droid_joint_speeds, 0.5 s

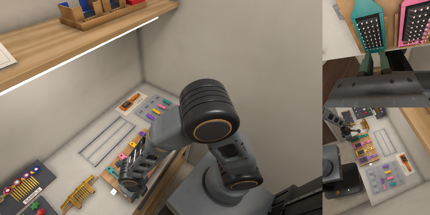R joints -46 23 130 2 27 35, 291 246 57, -2 0 -100, 17 -99 -1, 20. Torso joints 493. Base. Camera 89 321 759, 47 -49 -73, -71 -70 1

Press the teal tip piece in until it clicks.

[0.00, 0.11, -0.02, 0.01, -0.09, -0.01, 0.79, -0.001, 0.000, 0.000, 0.000]
